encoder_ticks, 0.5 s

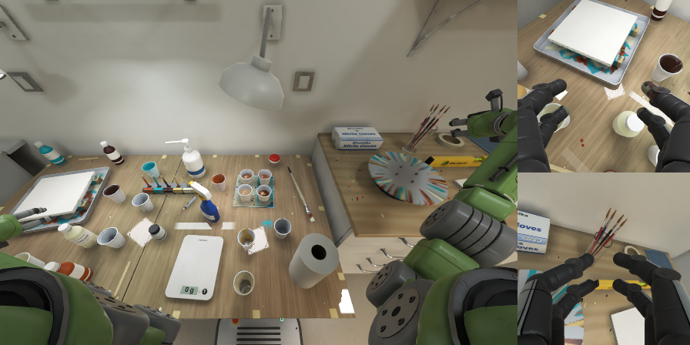R joints 50 37 64 20 46 -78 56, 625 -701 422, 79 -36 -50, -10 -88 47, 22, tips 18 -19 146, 18 19 146, -18 19 146, -18 -19 146. L joints 73 3 72 37 50 -89 82, 362 763 218, 55 44 -71, 61 -79 -1, 87, tips 19 52 147, 18 -52 147, -18 -52 147, -18 52 147. Torso joints 653. Base. Head 0 48. Camera 111 0 748, 67 0 -74, 0 -100 0
2617,2469,2776,2278,2570,1164,2679,22,18,-19,146,18,19,146,-18,19,146,-18,-19,146,2875,2087,2869,2467,2622,1040,2984,87,19,52,147,18,-52,147,-18,-52,147,-18,52,147,653,0,0,2048,2047,2594

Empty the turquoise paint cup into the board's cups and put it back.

2618,2469,2777,2278,2571,1164,2679,21,18,-18,146,18,19,146,-18,19,146,-18,-19,146,2820,2068,2910,2460,2753,936,2915,88,19,52,147,18,-52,147,-18,-52,147,-18,52,147,653,0,0,2048,2047,2594
